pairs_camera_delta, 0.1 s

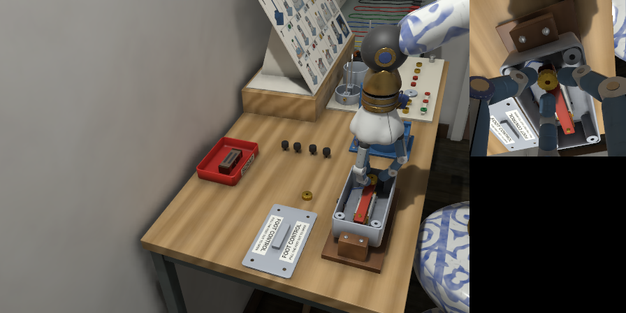R 262 32 851, 10 81 58, 29 54 -79, 24, tips 0 -20 147, 17 10 146, -17 10 146. Base. Camera 638, -10 -80 -59

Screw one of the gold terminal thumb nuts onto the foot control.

position x=+0 y=+1 z=+1 rotation rx=-2.8 ry=-22.5 rz=-16.4 grip=-1 thumb thumb_x=+0 thumb_y=+0 thumb_z=+0 index index_x=+0 index_y=+0 index_z=+0 middle middle_x=+0 middle_y=+0 middle_z=+0 | base forward=+0 left=+0 turn_left=+0.0
